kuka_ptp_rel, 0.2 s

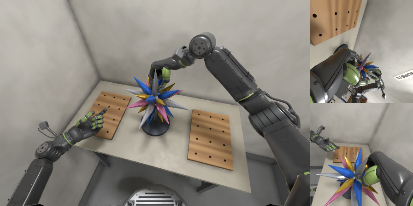R joints 59 24 -46 93 76 -78 10, 486 -3 1024, -27 25 -93, 64 76 1, 11, tips 16 28 124, 15 63 125, 7 45 62, -11 43 56, -22 42 51. L joints -17 29 7 100 127 -50 60, 415 229 948, 35 -72 60, -64 28 71, 40, tips 15 -9 124, 15 -84 125, 7 -43 74, -10 -40 66, -22 -39 59. Torso joints 455. Base. Head 0 52. Camera 95 1 1417, 62 0 -79, 0 -100 0

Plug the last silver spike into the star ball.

R: PTP_REL {A1 0.45, A2 0.00, A3 0.17, A4 0.17, A5 0.24, A6 -0.42, A7 0.36}
R: GRIP(0.0)
L: GRIP(39.7)
